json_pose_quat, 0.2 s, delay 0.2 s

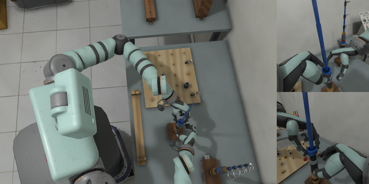R 490 -123 170, -8 70 -71, 99 12 0, 38, tips 13 14 104, 18 65 105, 3 65 106. L 489 -93 213, -20 -54 -82, -94 35 0, 14, tips 13 -21 105, 12 -58 106, 5 -37 57. Base. Camera 225 -274 1305, 12 32 -94, 93 -37 0
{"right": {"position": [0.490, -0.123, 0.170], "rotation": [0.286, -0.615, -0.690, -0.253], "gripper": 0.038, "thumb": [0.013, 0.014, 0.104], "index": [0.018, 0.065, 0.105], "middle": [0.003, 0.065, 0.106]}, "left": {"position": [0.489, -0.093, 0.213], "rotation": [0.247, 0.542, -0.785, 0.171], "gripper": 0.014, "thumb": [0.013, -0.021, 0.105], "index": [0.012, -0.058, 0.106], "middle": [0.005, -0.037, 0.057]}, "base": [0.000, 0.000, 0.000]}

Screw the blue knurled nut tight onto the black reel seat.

{"right": {"position": [0.488, -0.103, 0.151], "gripper": 0.033, "thumb": [0.013, 0.017, 0.104], "index": [0.018, 0.064, 0.105], "middle": [0.003, 0.063, 0.105]}, "left": {"position": [0.488, -0.093, 0.208], "rotation": [0.228, 0.621, -0.725, 0.194], "gripper": 0.000, "thumb": [0.013, -0.027, 0.104], "index": [0.013, -0.053, 0.105]}}
